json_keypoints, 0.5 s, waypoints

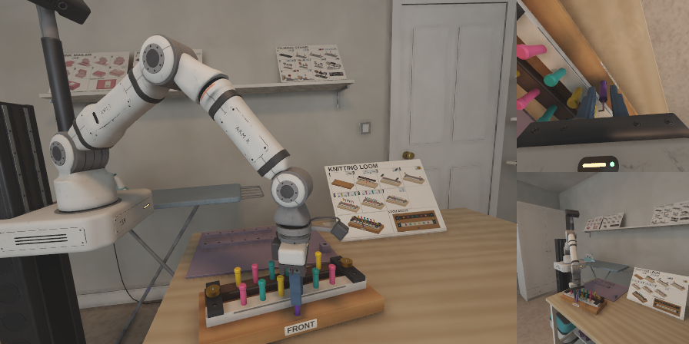R 625 -259 82, 0 -1 -100, -30 -95 0, 23. Base. Camera 550 -695 406, 2 99 -15, 100 -3 -6
{"arm": {"points": [624.4, -258.1, 202.3, 631.1, -238.5, 82.2, 618.4, -279.0, 82.4]}, "base": [0.0, 0.0, 0.000]}

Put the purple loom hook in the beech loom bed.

{"arm": {"points": [614.5, -257.9, 292.3, 622.7, -233.4, 172.2, 606.8, -283.4, 172.4]}, "base": [0.8, 0.0, 0.000]}
